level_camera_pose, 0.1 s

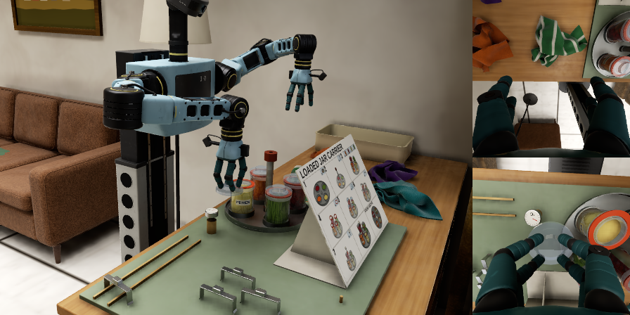R -4 454 1153, -1 100 -1, 47 1 88, 20, tips 20 -18 129, 19 18 130, -19 17 130, -19 -18 130. L 245 302 1586, 0 100 0, -52 0 -86, 112, tips 19 66 131, 19 -66 131, -19 -66 131, -19 66 131. Base. Camera 611, 1 31 95, 100 -3 0
R499614538499600499547501588020t500500500i500500500m500500500r500500500 L561575646500600500448500414112t500500500i500500500m500500500r500500500 B500500500

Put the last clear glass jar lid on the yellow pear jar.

R505610555499600500545500590005t499513495i501478490m501479490r501523489
